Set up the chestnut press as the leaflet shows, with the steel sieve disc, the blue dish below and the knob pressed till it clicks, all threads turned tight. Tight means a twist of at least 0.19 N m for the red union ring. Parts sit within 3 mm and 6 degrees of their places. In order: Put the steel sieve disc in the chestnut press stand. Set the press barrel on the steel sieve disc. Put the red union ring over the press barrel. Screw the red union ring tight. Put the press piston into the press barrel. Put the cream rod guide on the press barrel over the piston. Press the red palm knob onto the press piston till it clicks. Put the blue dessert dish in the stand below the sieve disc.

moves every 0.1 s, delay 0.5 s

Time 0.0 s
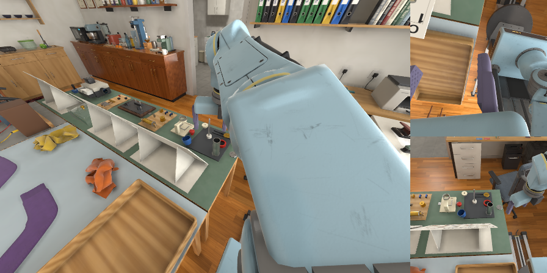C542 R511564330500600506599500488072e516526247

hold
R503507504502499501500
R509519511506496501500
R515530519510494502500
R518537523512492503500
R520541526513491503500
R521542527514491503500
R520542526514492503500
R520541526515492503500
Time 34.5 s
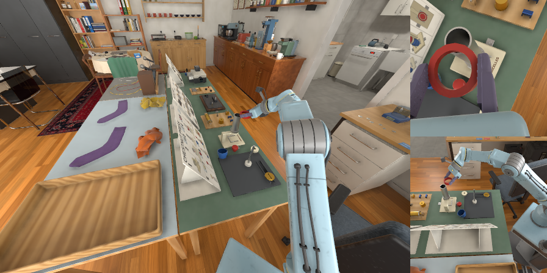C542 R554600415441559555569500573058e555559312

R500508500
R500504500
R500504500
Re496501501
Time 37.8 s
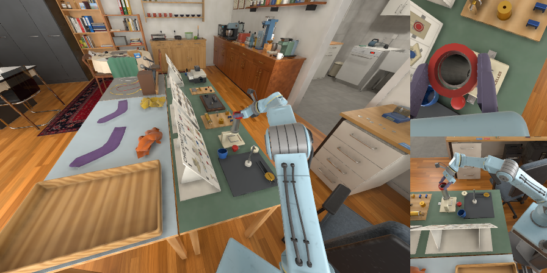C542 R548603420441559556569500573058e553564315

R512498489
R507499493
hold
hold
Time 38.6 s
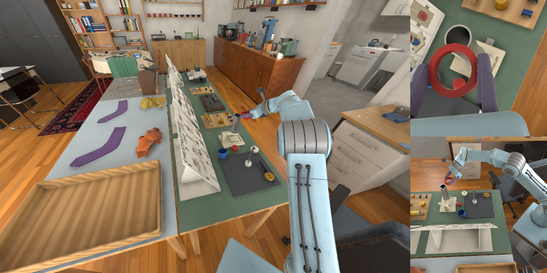C542 R557600412441559556569500573058e556556309

R484507515
R491509509
R496512503
R500511500
R500508500
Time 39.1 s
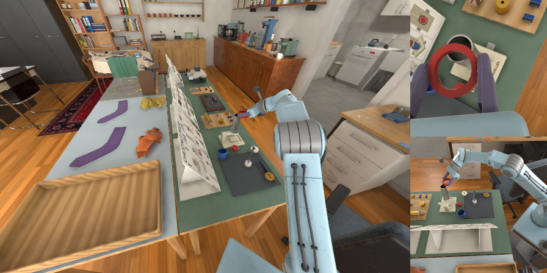C542 R552601417441559555569500573058e554561313

hold
R500501500
hold
hold
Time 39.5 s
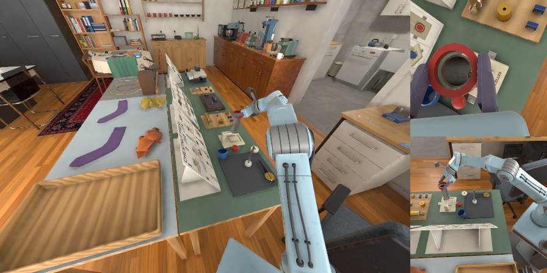C542 R548605420441559556569500573058e553564315

R500512500e496504502
R500524500
R500531500
R501532500
R501530500
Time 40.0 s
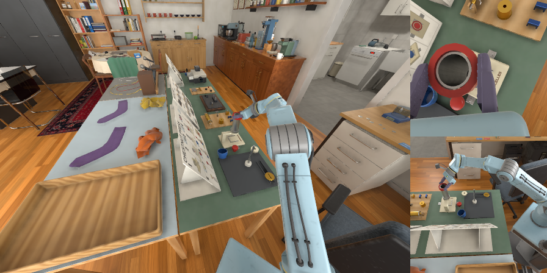C542 R548606420441559556569500573058e553564315

R500527500
R500520500
R500513500
R500509499
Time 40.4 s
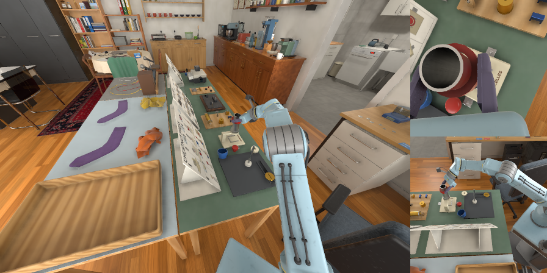C542 R548617420441559556569500573058e553568317

R500507500
R500504500
hold
hold
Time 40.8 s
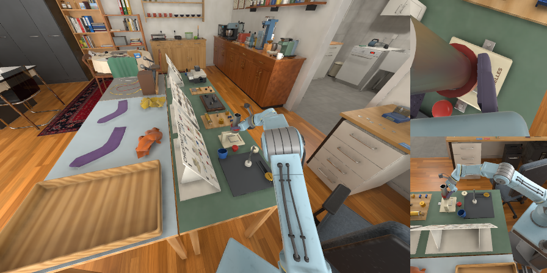C542 R548627420441558556569500573058e553571319

R502501499500508500500
R503502498499516500500
R504502498499519500500
R503502498499517500510
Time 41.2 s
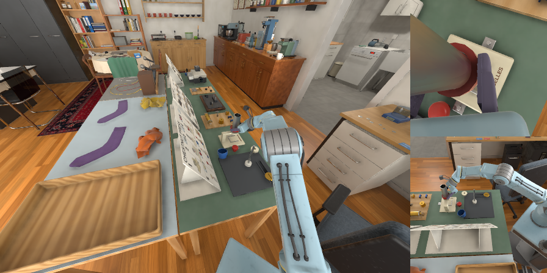C542 R548629420441558556569500573058e553571320

R502502499499511500504
R500501500500503500500
R498500502506497504500e505504503
R495500505511493508500
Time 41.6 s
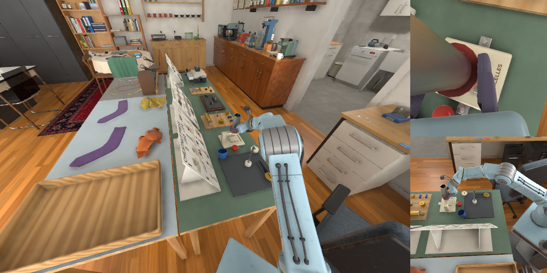C542 R549629420452558566581500559058e548566317

R494501507513491510500
R493501507513490510500
R493501507513490510500
R494501506512492509500
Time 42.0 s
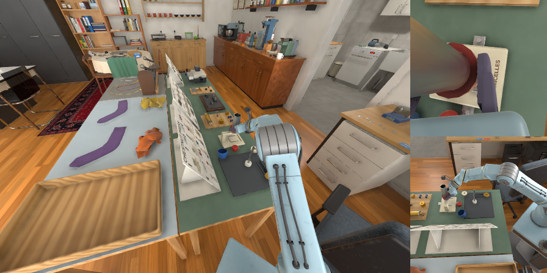C542 R549629420456555571585500553062e547565315

R492501505508495506500
R492499504
R498499497
R505500489
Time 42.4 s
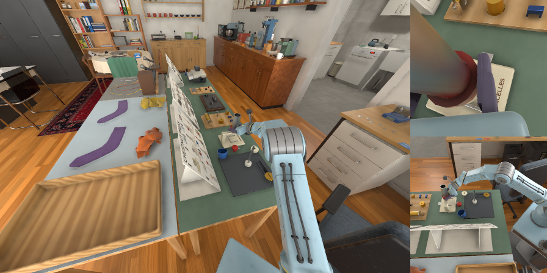C542 R546630423438531572576501565062e555571319

R510500485
R509499486
R508499494
R505499502
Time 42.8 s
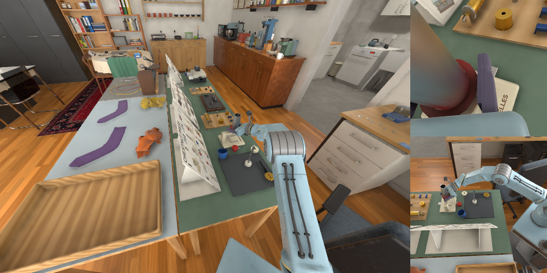C542 R545630424435525571574500568062e557574321

R500501509
R493501512
R489501514
R489500513
